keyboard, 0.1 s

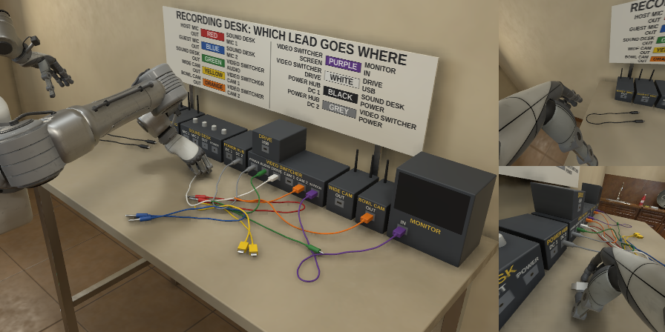R -150 745 1429, 29 91 31, 73 0 -68, 14, tips 16 30 122, 18 72 124, 7 47 78, -11 43 70. L -614 516 1579, 42 91 -2, -6 0 -100, 104, tips 9 10 133, 25 -112 135, 6 -113 135, -11 -113 131. Base. Camera 1609, 0 45 89, 100 0 0

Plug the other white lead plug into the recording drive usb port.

R> middle 0 0 1
